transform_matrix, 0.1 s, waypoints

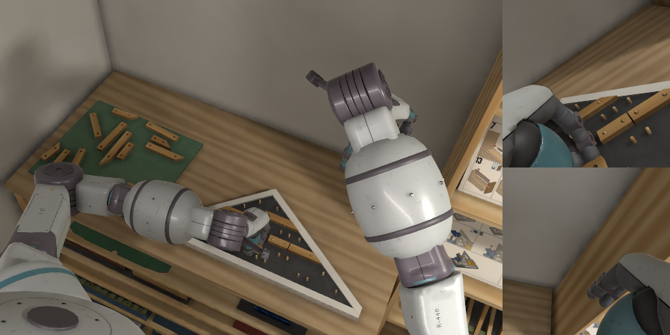R 716 60 569, 0 0 -100, 100 0 0, 119, tips 21 -14 152, 30 130 154, 6 130 155. L 591 250 80, 0 1 -100, -90 -44 -1, 19, tips 21 -38 153, 34 -77 155, 9 -77 155. Base. Camera 54 -342 1391, 41 48 -78, 78 -62 3
right matrix: 0.000 1.000 0.000 0.716 1.000 0.000 0.003 0.060 0.003 0.000 -1.000 0.569; gripper: 0.119; thumb: 0.021 -0.014 0.152; index: 0.030 0.130 0.154; middle: 0.006 0.130 0.155
left matrix: 0.437 -0.900 0.002 0.591 -0.899 -0.437 0.012 0.250 -0.010 -0.007 -1.000 0.080; gripper: 0.019; thumb: 0.021 -0.038 0.153; index: 0.034 -0.077 0.155; middle: 0.009 -0.077 0.155
base: 0.000 0.000 0.000

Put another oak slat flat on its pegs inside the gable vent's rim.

right matrix: 0.000 1.000 0.000 0.716 1.000 0.000 0.003 0.061 0.003 0.000 -1.000 0.568
left matrix: 0.451 -0.893 -0.004 0.589 -0.893 -0.451 0.006 0.247 -0.007 0.001 -1.000 0.066; gripper: 0.004; thumb: 0.022 -0.043 0.152; index: 0.034 -0.075 0.154; middle: 0.009 -0.075 0.155
